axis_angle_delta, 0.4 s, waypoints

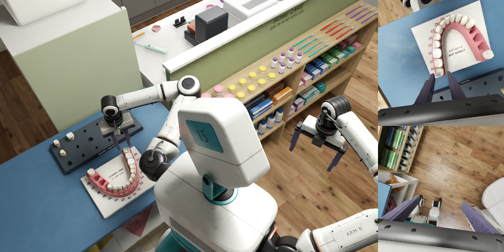R 412 -155 293, 0 0 -100, 0 -100 0, 128. L 125 527 117, 0 1 -100, -89 45 0, 36. Base. Camera -284 -199 1235, 47 40 -79, 61 -79 -4

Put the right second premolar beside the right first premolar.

right position: 0.0 0.1 0.0
left position: -4.4 8.8 0.2; rotation: 0.00 0.01 -1.00 23.6; gripper: 3.9
base: 0.0 0.0 0.0
